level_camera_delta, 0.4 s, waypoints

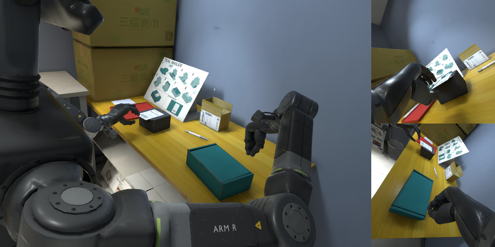R 251 386 635, 0 100 0, -35 0 94, 0, tips 15 41 123, 22 51 125, 4 49 125, -12 51 121, -28 53 109. L -190 465 980, 49 54 68, -32 84 -44, 25, tips 15 -27 124, 21 -67 125, 4 -67 125, -12 -68 121, -27 -70 109. Base. Camera 549, 4 43 90, 100 -10 0

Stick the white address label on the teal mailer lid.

R500500500500500499501t501503500i500498499m500500500r500501500l500500500 L524505525500500500499t500500500i500500500m500500500l500500500 B500500500
